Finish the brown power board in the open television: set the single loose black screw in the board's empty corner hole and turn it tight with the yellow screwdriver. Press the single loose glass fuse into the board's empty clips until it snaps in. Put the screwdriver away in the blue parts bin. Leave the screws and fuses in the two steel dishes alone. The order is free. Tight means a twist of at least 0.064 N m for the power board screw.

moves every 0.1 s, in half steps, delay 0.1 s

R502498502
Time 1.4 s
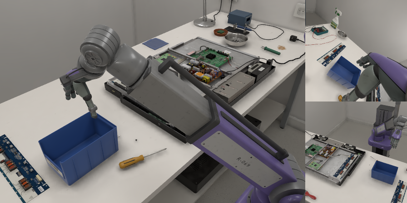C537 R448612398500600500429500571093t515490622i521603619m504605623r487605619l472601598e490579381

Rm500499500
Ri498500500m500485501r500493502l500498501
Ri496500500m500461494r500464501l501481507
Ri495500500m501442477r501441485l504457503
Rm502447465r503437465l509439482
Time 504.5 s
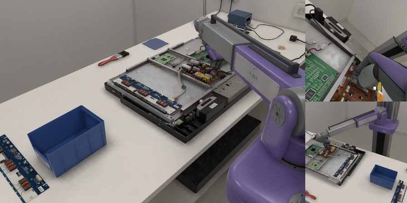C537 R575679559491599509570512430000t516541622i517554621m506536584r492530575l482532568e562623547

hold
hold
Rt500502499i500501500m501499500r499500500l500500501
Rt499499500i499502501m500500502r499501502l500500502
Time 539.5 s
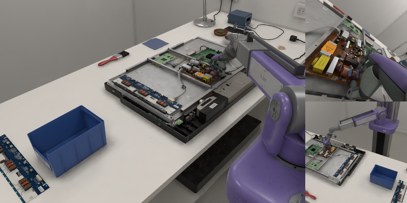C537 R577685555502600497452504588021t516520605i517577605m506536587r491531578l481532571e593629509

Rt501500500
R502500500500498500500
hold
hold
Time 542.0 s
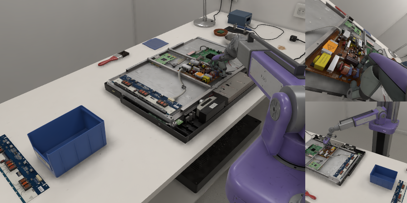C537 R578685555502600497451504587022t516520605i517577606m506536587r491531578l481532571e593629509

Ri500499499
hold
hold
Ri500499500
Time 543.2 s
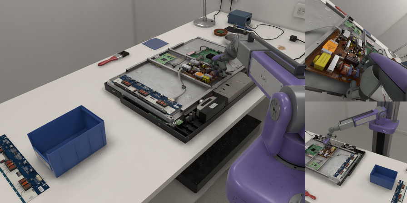C537 R578685555502600497451504587021t517520605i517576605m506536587r491531578l481532571e593629509

hold
hold
hold
hold
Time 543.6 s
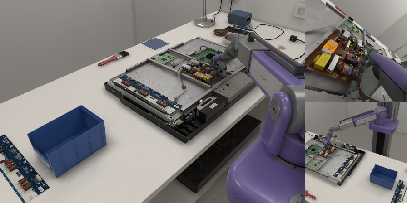C537 R578684555502600497451504587021t516520605i516576605m506536587r491531578l481532571e593629509

hold
Ri499499500
hold
hold
hold
hold
R502498498
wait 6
R500488500i500498499
R498476500
R498462500i500499500
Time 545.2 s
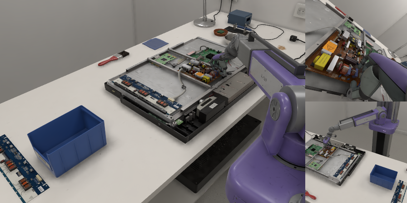C537 R578682555502600497451504587021t516520605i517575605m506536587r491531578l481532571e593627509

R500452500i500501500
R502448498
R502448498
R502456498
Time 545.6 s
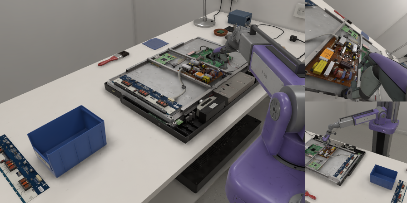C537 R578672555502600497451504587021t516520605i517576605m506536587r491531578l481532571e593618509

R502464498
R500472498
R500480498
R500488500
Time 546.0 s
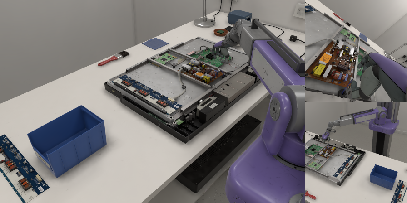C537 R578666554502600497451504587021t516520605i517576605m506536587r491531578l481532571e593613508

hold
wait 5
Rt501499501i500500502
Rt501495507i498509509
Rt502487513i498520512
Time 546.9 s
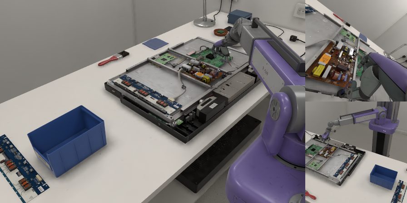C537 R578666555502600497451504587023t517519607i516578608m506536587r491531578l481532571e594613509

Rt499478515i499523511
Rt496477510i500519505
Rt498483504i501509501
Rt501492500i501500501
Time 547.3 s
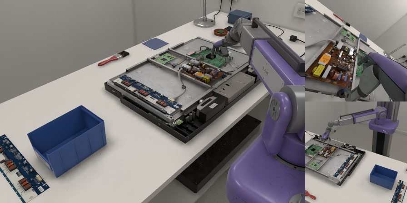C537 R578666555502600497451504587058t515496622i515602619m506536587r491531578l481532571e594613509

Rt503496500i501501500
Rt500498500i500500501
R489498496t498504500i500499500
R466498493500498500500t498509500i500495502
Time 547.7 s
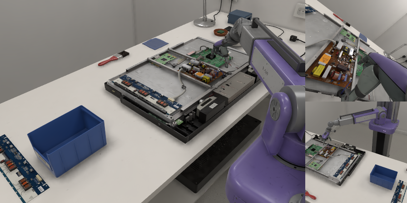C537 R578666554502600497451504587064t516490622i516603619m506536587r491531578l481532571e593613508

R436496489500496500500t499511500i500492502
R409494487502494498500t500511500i500492502
R396494483502494498500t500511500i499492502
R390496481500494498500t500511500i499494501
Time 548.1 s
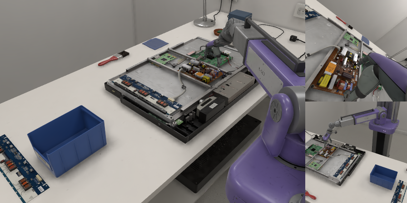C537 R563665552504600498448504585047t515503622i516594621m506536587r491531578l481532571e578612506

R391496480500494498500t500509500i500494501
R390494483502492500500t500507500i500492501
R391494480502492500500t500505500i500491501
R395494475500494500500t500504500i500490501
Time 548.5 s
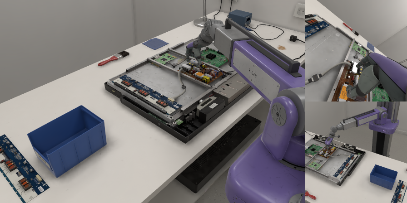C537 R540664549505600498444504583033t515513622i515586622m506536587r491531578l481532571e559611504

R393494470500494500500t500502500i500496500
R394494465500494498500t500504499i501486499m500500498r501500498l501500499
R400496462502494498500t500494500i500502500m500501500r501500500l501500500
R401496456502492500500t500497500i499500500
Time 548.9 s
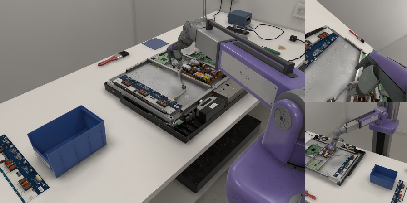C537 R514663541507600499440505580023t515517622i516573623m506536586r492531578l482532570e540610498

R402494451500492500500t500500501i499504500m500500501
R404494451500494500500t501514497i501484498m500499499r500500498l501500499
R403494449500494500500t503532491i504466492m500498496r500499496l501500497
R403494449500494500500t499500500i500503500m501500500r499500500l500501501
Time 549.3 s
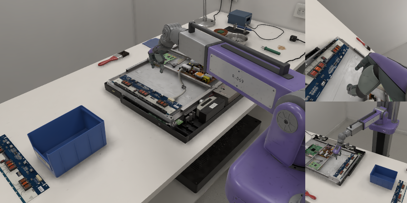C537 R495663532508600500437506577017t516521621i516570623m506536586r492531578l482532570e522610490

R405494447502494498500t499491502m500501501
R408496444502494498500l500501502
R409494438500492500500
R412494433500492500500
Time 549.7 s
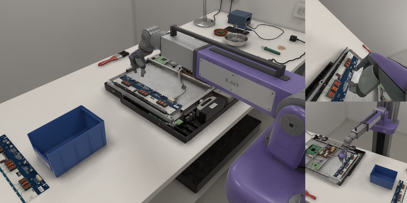C537 R475662520510599501434506575022t515519622i515576623m506536587r491531579l482533570e505609481

R418494430500494500500
R419496425500494500500
R423496424502494500500
R425494424502494498500
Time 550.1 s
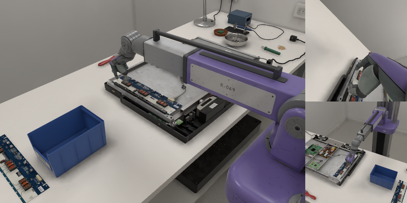C537 R455661503511599502430506571024t515518622i515577623m506537587r491531579l482533570e490608468

R424494422500494498500
R424494420500494500500
R428494419500494500500
R432494418500492500500
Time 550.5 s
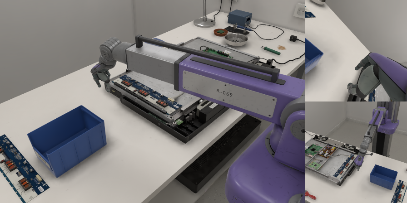C537 R440661488512599503427507568024t515518622i515577623m506537587r491531579l482533570e476607454

R437496415500492498500
R440496409500494498500
R443494406500494500500
R447494405500494500500
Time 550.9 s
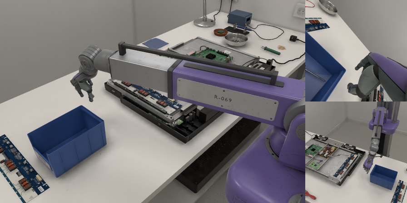C537 R424660467514599505424507564024t515518622i515577623m506537587r491531579l482533570e464607439

R451494404500494500500
R451494402500494498500
R451494402502494498500
R451496402500494500500
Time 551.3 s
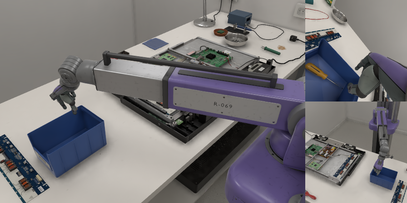C537 R415659449515599506422508562024t515518622i515577623m506537587r491531579l482533570e454606421

R454500410500494500500
R461506424500494500500
R471512443500496500500
R485520466
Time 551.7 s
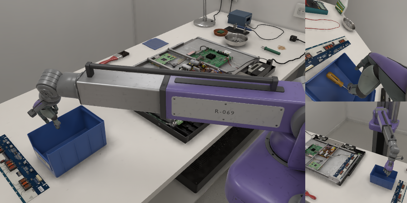C537 R404661430515599507419508558024t515518622i515577623m506537587r491531579l482533570e446608408

R495518485
R501510494
hold
hold
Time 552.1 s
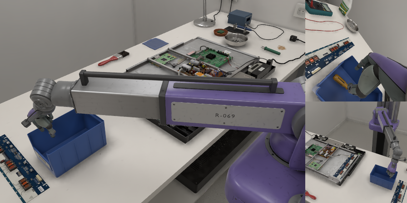C537 R404664427515599507419508558024t515518622i515577623m506537587r491531579l482533570e446610406

R502496502
hold
hold
R505496503
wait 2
